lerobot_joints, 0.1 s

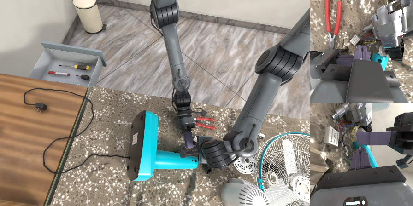R joints -19 -8 -21 68 8 24 81, 391 -19 805, 94 22 -26, 26 7 96, 5. L joints 17 -9 -21 58 -41 -93 157, 393 23 810, -24 10 -97, 97 6 -24, 5. Torso joints 585. Base. Camera 506 -211 1476, -41 3 -91, -8 99 7
{"right_j1.pos": -19.4, "right_j2.pos": -8.0, "right_j3.pos": -20.6, "right_j4.pos": 67.8, "right_j5.pos": 8.5, "right_j6.pos": 23.9, "right_j7.pos": 80.6, "right_grip.pos": 6, "left_j1.pos": 17.0, "left_j2.pos": -9.2, "left_j3.pos": -20.9, "left_j4.pos": 57.7, "left_j5.pos": -41.4, "left_j6.pos": -92.7, "left_j7.pos": 157.4, "left_grip.pos": 5, "t1.pos": 584.7, "forward.pos": 0.0, "left.pos": 0.0, "turn_left.pos": 0.0}

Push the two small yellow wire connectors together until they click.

{"right_j1.pos": -19.2, "right_j2.pos": -8.4, "right_j3.pos": -20.7, "right_j4.pos": 67.3, "right_j5.pos": 8.6, "right_j6.pos": 24.0, "right_j7.pos": 80.3, "right_grip.pos": 0, "left_j1.pos": 17.1, "left_j2.pos": -9.4, "left_j3.pos": -21.2, "left_j4.pos": 57.4, "left_j5.pos": -41.2, "left_j6.pos": -92.6, "left_j7.pos": 157.4, "left_grip.pos": 1, "t1.pos": 584.7, "forward.pos": 0.1, "left.pos": 0.0, "turn_left.pos": 0.0}
